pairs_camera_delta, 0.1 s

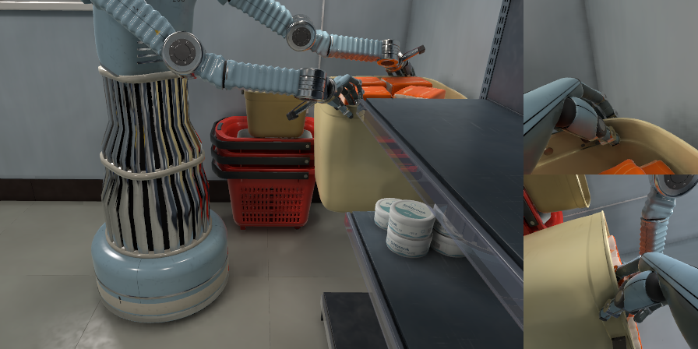R 245 -175 1112, 64 66 39, 18 -62 76, 0, tips 18 81 126, 26 94 128, 6 96 127, -11 98 122, -28 93 106. L 549 -336 1451, 55 76 34, -21 52 -82, 0, tips 15 -83 125, 24 -96 127, 6 -95 128, -11 -94 123, -28 -95 106. Camera 1004, 1 -91 -42

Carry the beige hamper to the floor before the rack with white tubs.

R: position x=-5 y=-8 z=-5 rotation rx=+0.1 ry=-0.4 rz=-0.9 thumb thumb_x=+0 thumb_y=+19 thumb_z=-8 index index_x=-3 index_y=-11 index_z=-5 middle middle_x=+0 middle_y=-6 middle_z=-3 ring ring_x=+0 ring_y=-2 ring_z=-1 little little_x=+1 little_y=+1 little_z=-1 | L: position x=-9 y=-10 z=-3 rotation rx=-0.3 ry=-0.6 rz=-0.6 thumb thumb_x=+4 thumb_y=-16 thumb_z=-8 index index_x=-1 index_y=+10 index_z=-4 middle middle_x=+0 middle_y=+6 middle_z=-3 ring ring_x=+0 ring_y=+3 ring_z=-1 little little_x=+0 little_y=+0 little_z=+0
